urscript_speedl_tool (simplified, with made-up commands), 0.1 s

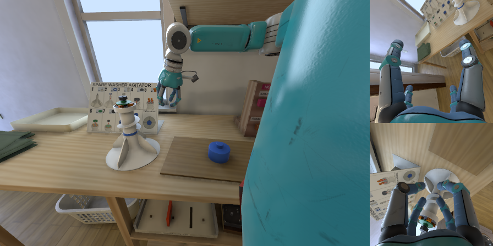R -71 134 477, -24 93 28, -50 12 -86, 35, tips 0 -25 123, 24 0 123, 0 24 123, -24 0 123. L -396 -89 -135, -29 48 83, 96 15 25, 126, tips 0 73 123, 73 0 123, 0 -73 123, -73 0 123. Base. Head -57 26. Camera 369, 0 43 90, 100 0 0

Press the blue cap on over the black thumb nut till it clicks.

right: speedl(in_tool([0.225, -0.073, 0.054, -0.05, -0.07, 0.28]), a=5)
right: rq_move(182)
right: set_thumb([0.000, 0.000, 0.000])
right: set_index([0.000, 0.000, 0.000])
right: set_middle([0.000, 0.000, 0.000])
right: set_ring([0.000, 0.000, 0.000])
left: speedl(in_tool([0.000, 0.000, 0.000, 0.00, 0.00, 0.00]), a=5)
left: rq_move(0)
left: set_thumb([0.000, 0.000, 0.000])
left: set_index([0.000, 0.000, 0.000])
left: set_middle([0.000, 0.000, 0.000])
left: set_ring([0.000, 0.000, 0.000])
set_base([0.000, 0.000, 0.00])
set_head([0.00, 0.00])
